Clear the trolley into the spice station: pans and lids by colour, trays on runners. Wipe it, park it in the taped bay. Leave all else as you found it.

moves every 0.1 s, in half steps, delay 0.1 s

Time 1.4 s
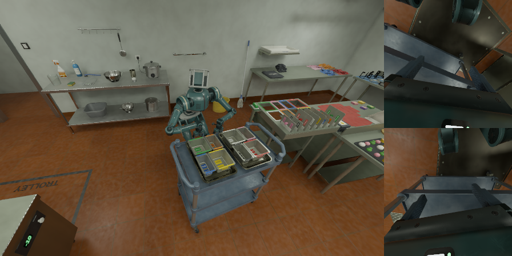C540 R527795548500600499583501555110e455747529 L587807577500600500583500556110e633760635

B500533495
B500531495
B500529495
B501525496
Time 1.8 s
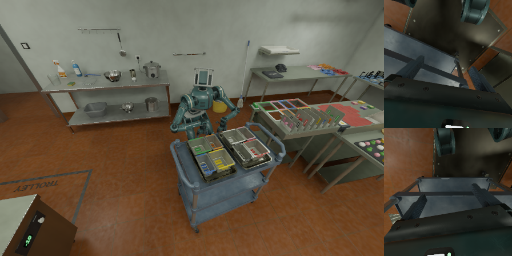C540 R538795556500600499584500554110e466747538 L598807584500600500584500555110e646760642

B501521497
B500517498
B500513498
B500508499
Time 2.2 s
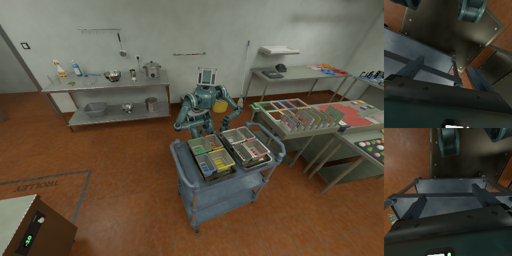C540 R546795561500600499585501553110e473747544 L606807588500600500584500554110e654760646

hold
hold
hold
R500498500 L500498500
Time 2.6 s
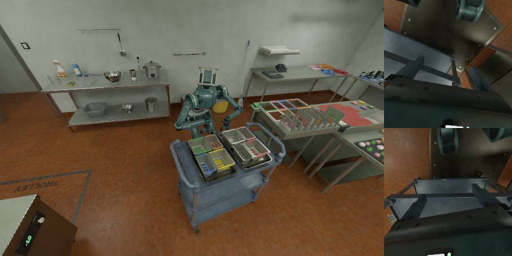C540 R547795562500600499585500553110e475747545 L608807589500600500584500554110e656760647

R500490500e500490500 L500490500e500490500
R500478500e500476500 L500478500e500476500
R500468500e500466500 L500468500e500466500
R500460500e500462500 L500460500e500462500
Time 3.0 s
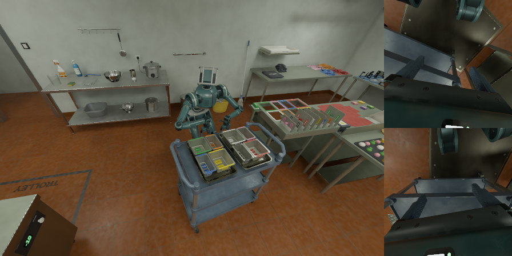C540 R547793562500600500585500553110e475744545 L608805589500600500584500554110e656757647

R500452500e502458499 L500452500e502458499
R500450500e502458499 L500450500e502458499
R500456500e502458499 L502456499e500458500
R500462500e500460500 L500462500e500460500
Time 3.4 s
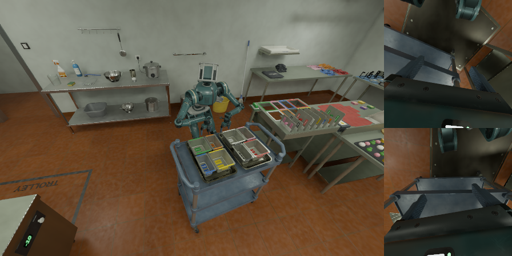C540 R547782562500600499585500553110e475735545 L608794589500600500584500554110e656748646

R500462500e500460500 L500462500e500460500
R500460500e500460500 L500460500e500460500
R500456500e500458500 L500458500e500458500
R500460500e500460500 L500460500e500460500
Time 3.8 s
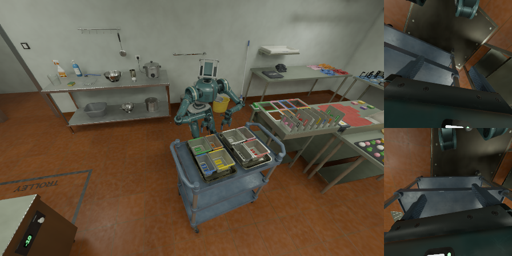C540 R547772562500600500585500553110e475723545 L608784589500600500584500554110e656737646

R500462500e500462500 L500460500e500462500
R500462500e500462500 L500462500e500462500
R500460500e500460500 L500462500e500460500
R500460500e500460500 L500462500e500460500
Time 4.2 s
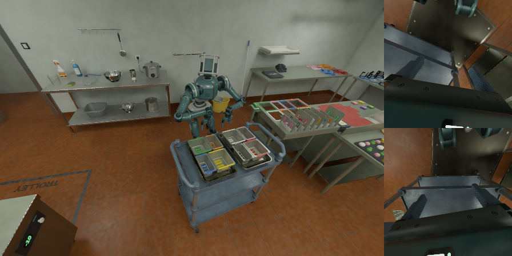C540 R547764562500600500585500553110e475717545 L608776589500600500584500554110e656730646

R500462500e500460500 L500460500e500460500
R500462500e500460500 L500462500e500460500
R500462500e500460500 L500462500e500460500
R500462500e500462500 L500462500e498462501
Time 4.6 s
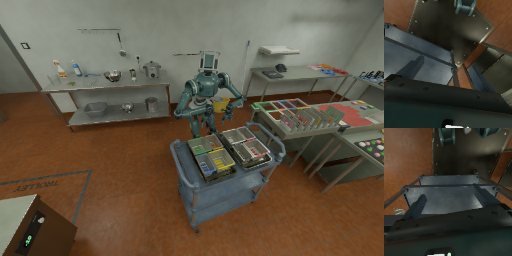C540 R547754562500600500585500553110e475706545 L608767589500600500584500554110e656719646

R500460500e500462500 L500460500e500462500
R500462500e500462500 L500462500e500462500
R500468500e498462501 L500466500e499462503
R500476500e499466503 L500476500e498466504
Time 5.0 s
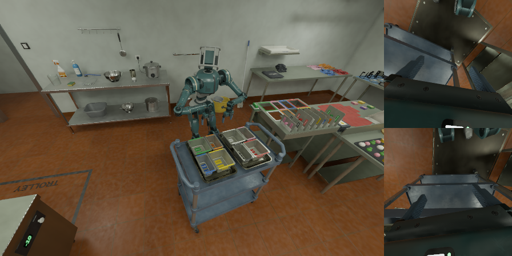C540 R547747562500600500585500553110e475699545 L608759589500600500584500554110e656713646

R500486500e499480503 L500488500e499480503
hold
hold
L500498500
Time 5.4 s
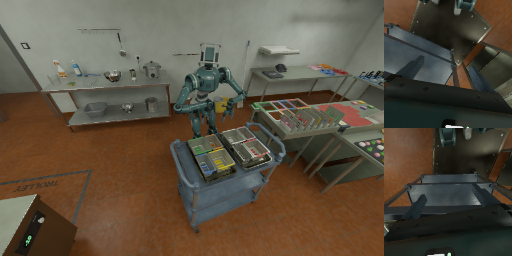C540 R547744562500600500585500553110e475695546 L608756589500600500584500554110e655708647

hold
hold
R505484475493478497460 L507464481496522498460
R511468450486456497460 L516432461490544495460
R511464440484450498460 L517426456488550493460
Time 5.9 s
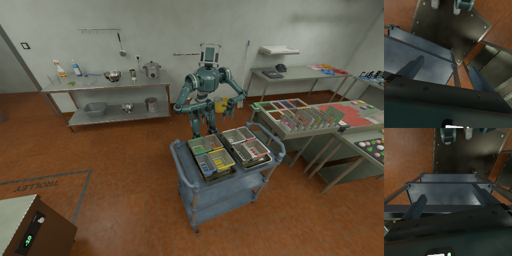C540 R548741558501600496578502563100e475692544 L609750586501600497590500543105e657704643

R513464442484450498460 L517432456490550492460
R513464442483450499460 L517438456492550491460
R511464440482450502462 L516442454492552491460
R513464442482452502500 L517448456491550489466
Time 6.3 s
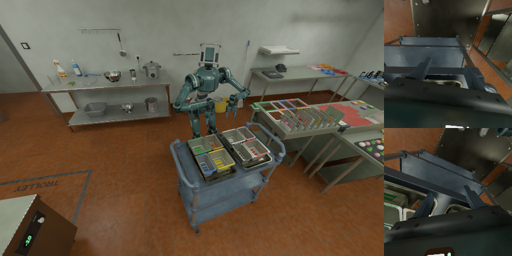C540 R551733545505599485549511587064e474686542 L612735577505599488600496506069e660695637

R514462441481450503500 L517452456490550488500
R513464442480450506500 L517460456491550487500
R511464443481452507500 L517466456493550485500
R513464442479452509500 L517470456493550485500
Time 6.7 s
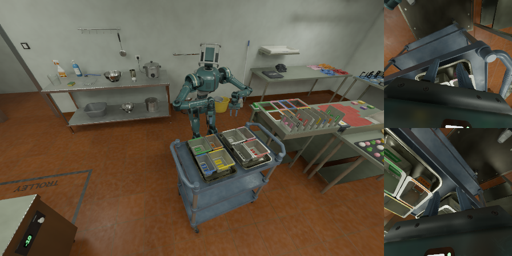C540 R553725532510596474512525596040e474681540 L616725567508597479594485468039e661687632

R513464442479452509500 L517474456492548484500
R514464444478454510500 L517480456493548481500
R511466447480458510500 L517486456494550480500
R508480469488474508500 L517492456494548480500
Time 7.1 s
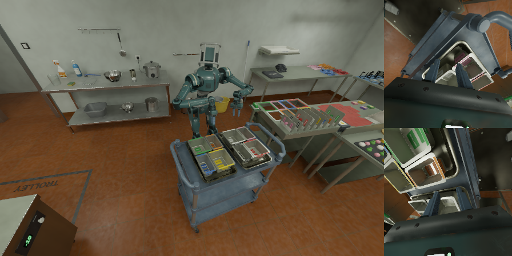C540 R556718520513592464481538590040e474677539 L619721558511595472576474441039e661682630

R504492488495490503500 L517496456494548480500
R501498497 L516502459496546479500e498482489
L514504462494542480500e499482491
L508504476497526488500
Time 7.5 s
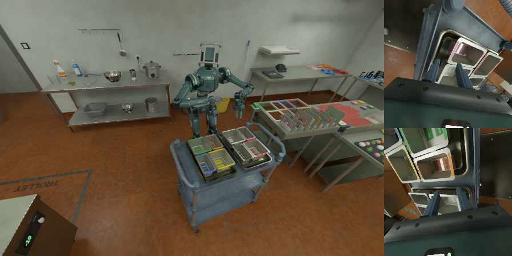C540 R557715516515591461468542585040e475676539 L623720548514592464545462419039e661678627

L503502491500510496500
hold
hold
hold
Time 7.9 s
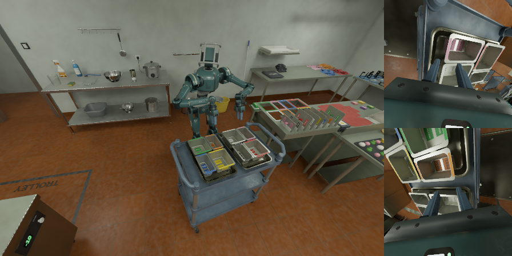C540 R557715516515591461469542585040e475676539 L624720545515591461532458415039e660677627

hold
hold
L501500502
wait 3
L513534480499500498500
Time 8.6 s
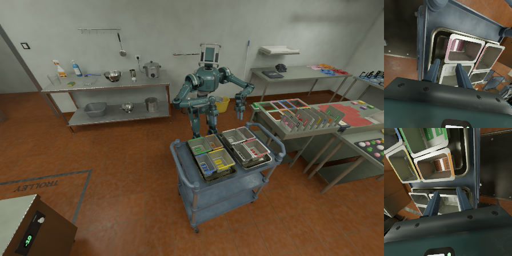C540 R557715516515591461469542585040e475676539 L624720545515591461532458415039e661677627

L529570460499502498500
L531582456
L527578457
L519572464
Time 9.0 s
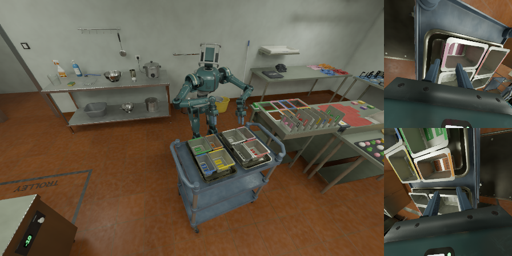C540 R557715516514591461469542585040e475676539 L629732538515591461531458415039e658682625

L512564471
L509544480
L505522490
L500508496
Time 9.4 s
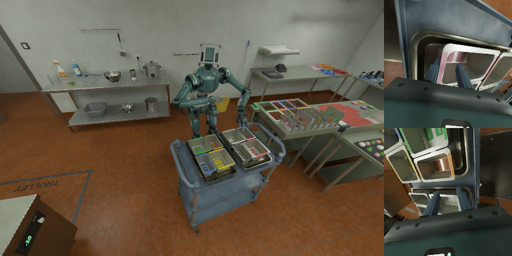C540 R557715516515591461469542585040e475676539 L632746532515591461531458415039e653688622

hold
L500500500
L500500500500500500461
hold
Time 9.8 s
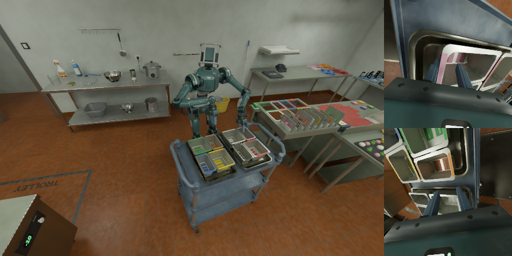C540 R557715516515591461469542585040e475676539 L632747531515591460531458415039e652688622

hold
hold
L502500499
hold
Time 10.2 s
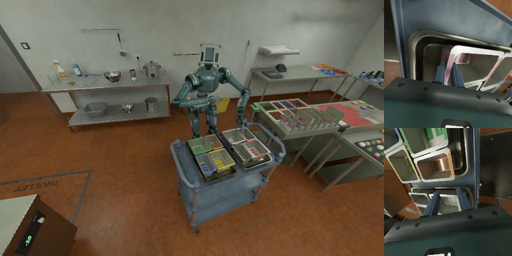C540 R557715516515591461469542585040e475676539 L632747531515591460531458415014e652689622

L500498500
L501488502
L499476503
L498470504
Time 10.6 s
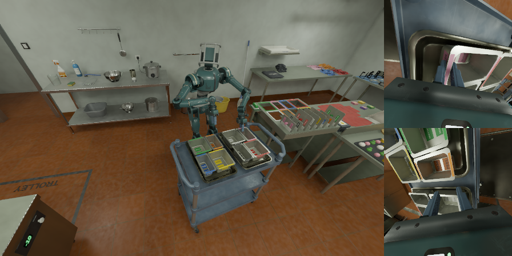C540 R557715516515591461469542585040e475676539 L632746532515591461531458415013e653688622

L498464501
L498442504
L499416506e517458501
L497406507e517452501
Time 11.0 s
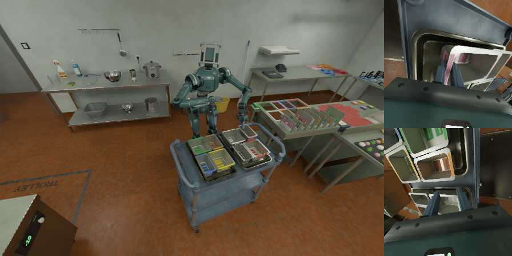C540 R557715516515591461469542585040e475676539 L632735532515591461531458415013e654684622

L498408508e514456500
L510418522500504500500
R507500503 L523428540500506500500
R537502517e535502487 L537452557500508500500
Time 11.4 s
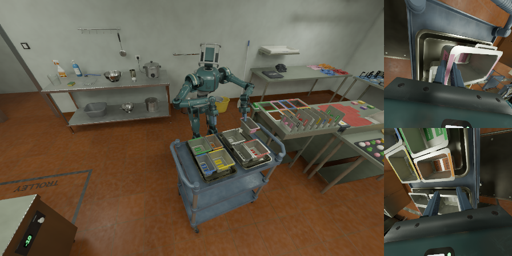C540 R557715516515591461469542585040e475676538 L634714538514591461529458414013e661673626

R569506529e568508480 L548472567501510502500
R584508534497498499500 L552484573503512501500
R585510536 L552484573503512501500
R583508537 L550484575503510501500
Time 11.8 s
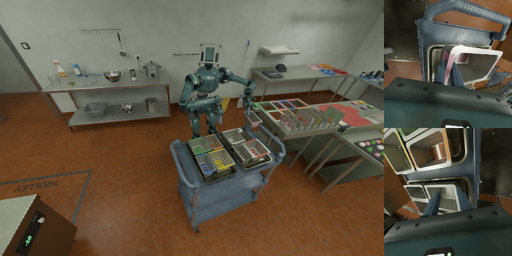C540 R574717523515591460468543585040e493679535 L645709554509592461522460411013e670671643

R582508535 L550482575503510501500
R579508534 L550482570503512501500
R573506532 L546484563503510501500
R546504520 L529490541
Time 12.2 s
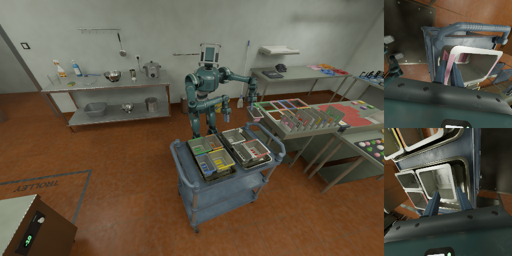C540 R590718530515591460468542585040e508681535 L655705568506593463515462409013e675670656

R519502507 L511496517499502498500
hold
R500500500 L500498500
hold
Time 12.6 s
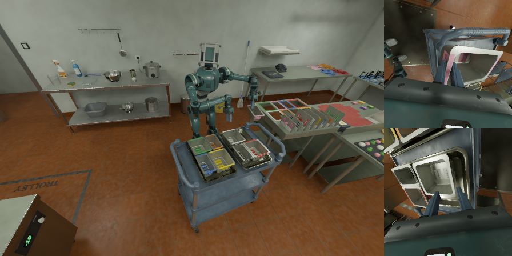C540 R595719531515590460468543585040e515681536 L657705572506593463513462408013e676669663

hold
hold
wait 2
R502540489
R506580477
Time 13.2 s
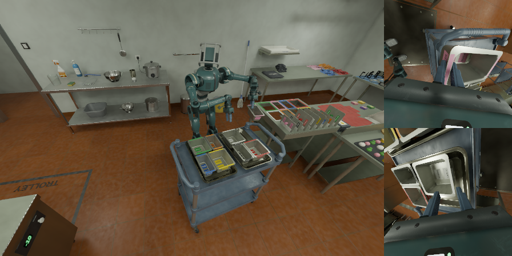C540 R595720531516590460468543584040e515681536 L657705572506593463513462408013e676669663

R508592471e497530509
R508586471500502500500
R509576473
R511564476
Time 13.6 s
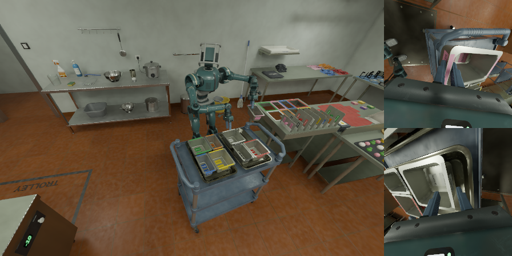C540 R596742524514591460468542585040e514690538 L657705572506593463513462408013e676669663

R508542483
R503522491
R501508494
hold
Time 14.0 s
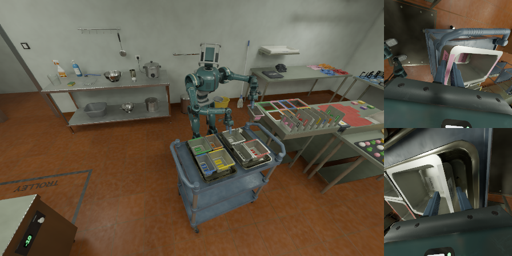C540 R598748522514591460468542585040e515692540 L657705572506593463513462408013e676669663

hold
R498500501500500500460
hold
hold
hold
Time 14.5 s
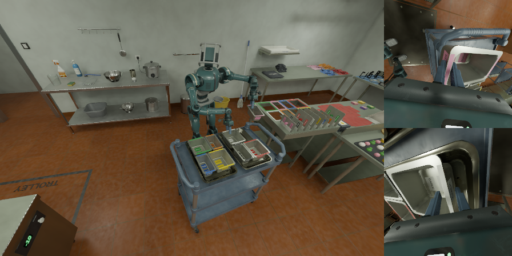C540 R597748522514591460468543585029e515692540 L657705572506593463513462408013e676669663

hold
hold
R500498500
R501488502
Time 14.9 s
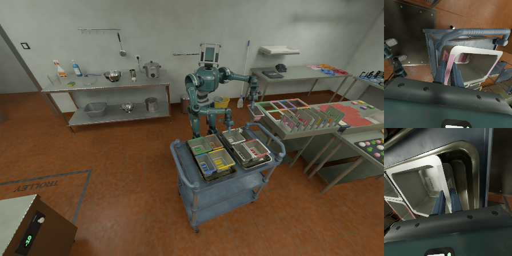C540 R597748522514590460468543585013e515692540 L657705572506593463513462408013e676669663

R499476503
R498470504
R498464504
R498434504
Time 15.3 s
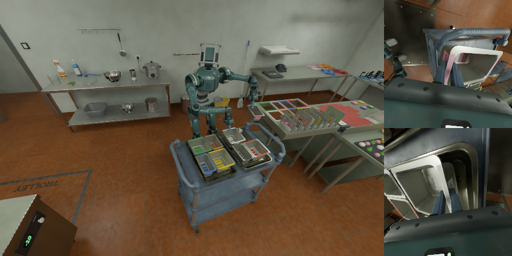C540 R597743522514591461468542585013e515691539 L657705572506593463513462408013e676669663

R498404508
R499390510e504450483
R503394515e510450486 L503498505
R517414534500506500500e536460496 L521498525
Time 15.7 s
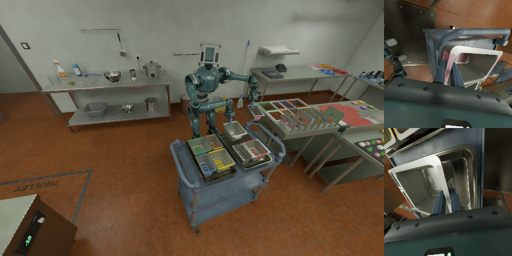C540 R597720525514591461469542585013e516680536 L658705572506593463513462408013e676669663

R533432559501512502500 L540498548498500501500
R546450575503516501500e576468515 L550498558
R552462581503518501500e578448518 L548498560
R552468581503518501500e580436525 L549498557
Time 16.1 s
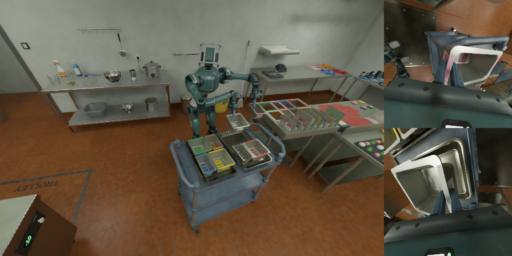C540 R605709538509592462477539589013e527675537 L666705582505593462513462408013e676668673

R545472573503516501500e567430526 L542498551
R529484548500510500500e541450519 L526498533
R511492517e517474508 L510498512
R501498502e501490502 L500498500
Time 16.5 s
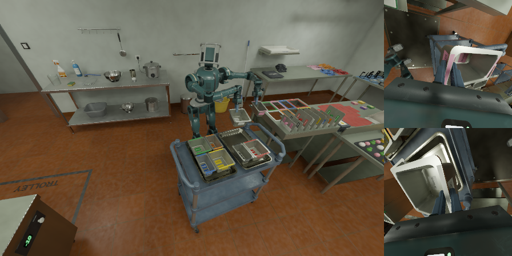C540 R614705551505593463486537592013e542662542 L674705591505593462513462408013e675666685

Re500496500
hold
R500496500
hold
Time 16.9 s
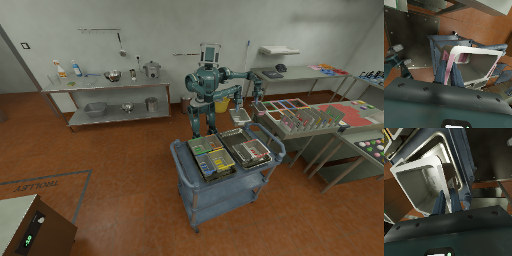C540 R614705551505593463486537592013e542660543 L674705591505593463513462408013e675666686

hold
hold
hold
B500502500
B500504500
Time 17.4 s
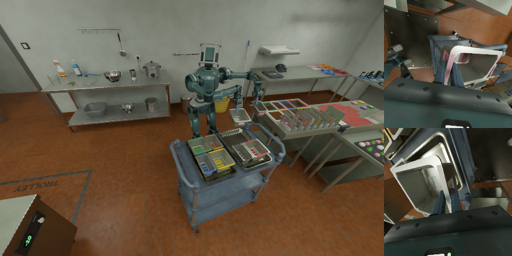C540 R614705551505593463486537592013e542660543 L674705591505593463514462408013e675666686

B500506500
B500509501
B500511501
L501498502498500501500 B500513501
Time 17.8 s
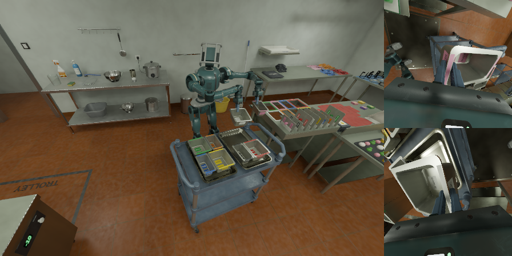C540 R616705552505593463486537592013e544660544 L677705593506593463514462408013e677666687

B500515501
B500518501
B500520501
B500522501
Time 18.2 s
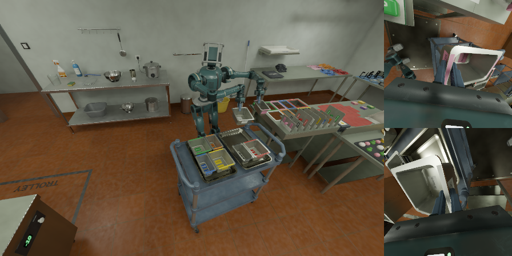C540 R623705557505593463485537592013e550660548 L683705597505593463514462408013e683666691

B500524501
B500526501
B500528501
B499530502
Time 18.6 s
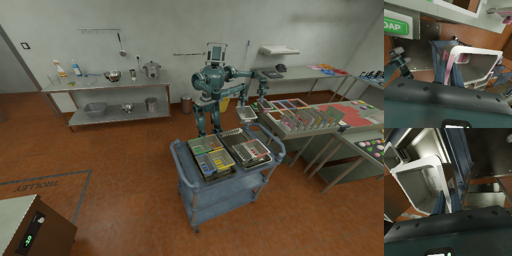C540 R632705563505593463485537592013e559660553 L692705604505593463514462409013e692666697

B499531502
B500533502
B500534501
B500535501
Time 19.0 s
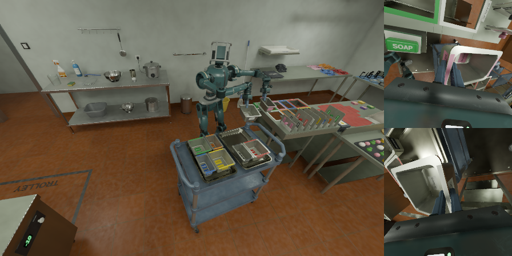C540 R645705571506593463485537592013e571660561 L704705612506593463515462409013e703666706

B500536502
B500537502
B500537502
B500538502
